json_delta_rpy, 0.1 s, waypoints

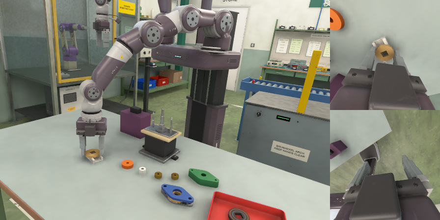R 325 -384 369, 0 -1 -100, 0 -100 1, 94. L 567 138 28, 1 0 -100, 88 -47 1, 52. Base. Camera 797 851 438, -58 -76 -31, -81 58 7

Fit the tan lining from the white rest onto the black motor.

{"right": {"position": {"x": -0.2, "y": 0.2, "z": 0.2}, "rotation": {"roll": 0.4, "pitch": 0.0, "yaw": 0.0}}, "left": {"position": {"x": 0.0, "y": -0.1, "z": 80.0}, "rotation": {"roll": 0.0, "pitch": 0.2, "yaw": 5.5}, "grip": 0.48}, "base": {"forward": 0.0, "left": -0.2, "turn_left": 0.0}}
